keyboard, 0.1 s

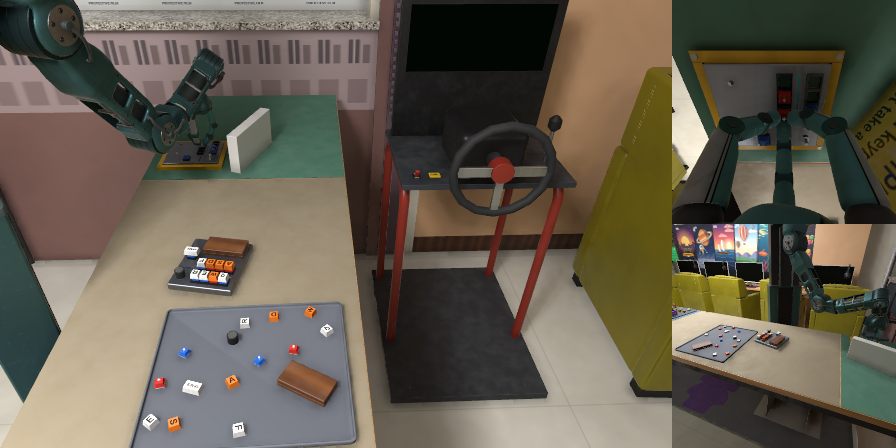R -383 648 1297, 0 100 0, 89 0 -46, 5, tips 0 -14 152, 12 7 152, -5 3 151. Base. Camera 1495, 0 58 81, 100 -1 0

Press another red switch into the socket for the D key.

> x5
